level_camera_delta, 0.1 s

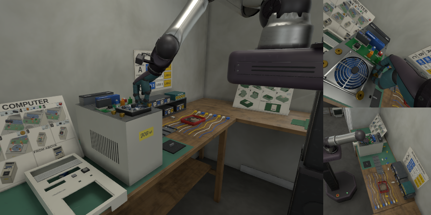R -77 166 683, 0 100 0, -76 0 65, 8, tips 15 35 124, 24 56 126, 7 59 125, -10 40 64, -21 40 58. Base. Camera 422, 0 26 97, 100 0 0

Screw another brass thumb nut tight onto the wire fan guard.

R500482501500500500492t501510497i499494498m500496498r500500497l500500498 B500500500
